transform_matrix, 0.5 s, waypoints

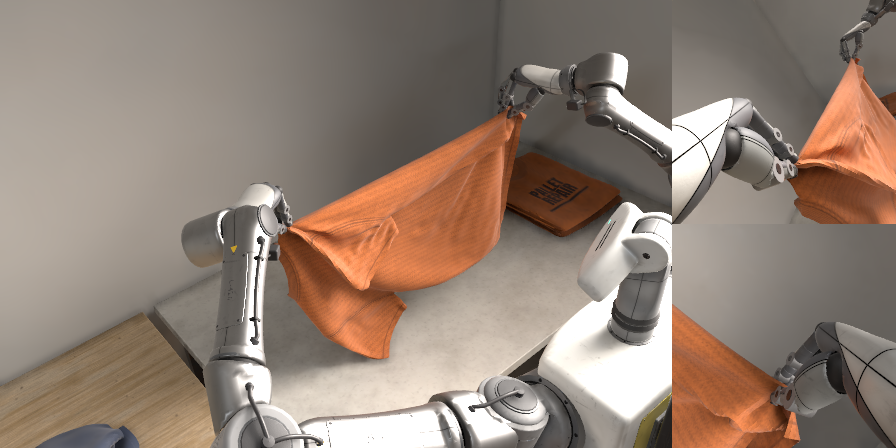R 608 -340 464, 51 15 -85, 82 24 53, 0, tips 17 40 135, 25 55 136, 8 57 136, -11 52 131. L 599 277 464, 30 -44 -85, -48 70 -53, 0, tips 17 -43 135, 26 -55 136, 7 -51 135, -11 -51 131. Base. Camera -292 746 1195, 67 -44 -60, -60 -80 -8
right matrix: -0.278 0.816 0.506 0.608 0.961 0.236 0.147 -0.340 0.000 0.527 -0.850 0.464; gripper: 0.000; thumb: 0.017 0.040 0.135; index: 0.025 0.055 0.136; middle: 0.008 0.057 0.136; ring: -0.011 0.052 0.131
left matrix: -0.825 -0.480 0.298 0.599 -0.565 0.696 -0.444 0.277 0.006 -0.534 -0.845 0.464; gripper: 0.000; thumb: 0.017 -0.043 0.135; index: 0.026 -0.055 0.136; middle: 0.007 -0.051 0.135; ring: -0.011 -0.051 0.131
base: 0.000 0.000 0.000

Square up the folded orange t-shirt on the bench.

right matrix: -0.278 0.825 0.492 0.661 0.961 0.239 0.142 -0.339 -0.001 0.512 -0.859 0.419; thumb: 0.023 0.083 0.112; index: 0.019 0.030 0.123; middle: 0.006 0.044 0.128; ring: -0.011 0.051 0.131
left matrix: -0.823 -0.488 0.291 0.653 -0.568 0.707 -0.421 0.279 0.000 -0.512 -0.859 0.420; thumb: 0.023 -0.083 0.113; index: 0.018 -0.029 0.123; middle: 0.005 -0.041 0.128
